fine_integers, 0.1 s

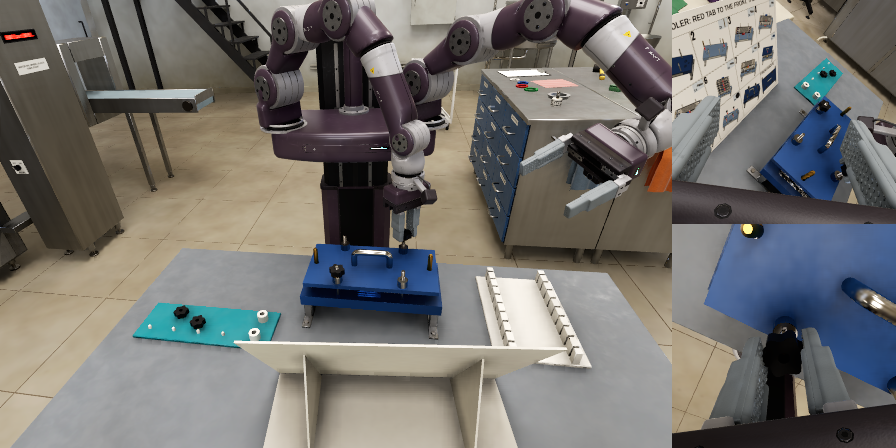R 330 126 170, 2 1 -100, 56 -83 0, 29. L 510 328 374, 27 -88 -40, -87 -40 29, 94. Base. Camera 1075 39 651, -85 -8 -52, -7 100 -4
32976,12640,16992,-30032,-9189,-266,2871,51031,32792,37367,18889,-9789,9706,9353,0,0,0

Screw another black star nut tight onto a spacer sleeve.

32946,12596,15306,-30035,-9195,-179,0,51230,32927,37234,18887,-9770,9687,9353,1,0,1
